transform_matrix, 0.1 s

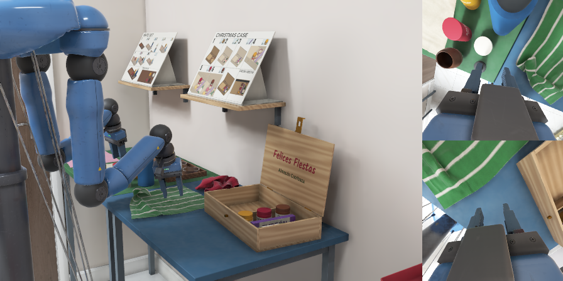R 412 -133 109, 24 8 -97, 76 -63 14, 46. L 437 304 151, 21 9 -97, 10 -99 -7, 46. Base. Camera -522 -1534 662, 61 77 -21, 78 -62 -1
right matrix: 0.602 0.760 0.245 0.412 0.770 -0.634 0.078 -0.133 0.214 0.142 -0.966 0.109; gripper: 0.046
left matrix: 0.972 0.099 0.211 0.437 0.081 -0.992 0.094 0.304 0.219 -0.074 -0.973 0.151; gripper: 0.046
base: 0.000 0.000 0.000

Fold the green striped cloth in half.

right matrix: 0.495 0.851 0.177 0.386 0.855 -0.513 0.077 -0.104 0.156 0.113 -0.981 0.101
left matrix: 0.985 0.100 0.141 0.440 0.093 -0.994 0.056 0.256 0.146 -0.042 -0.988 0.127
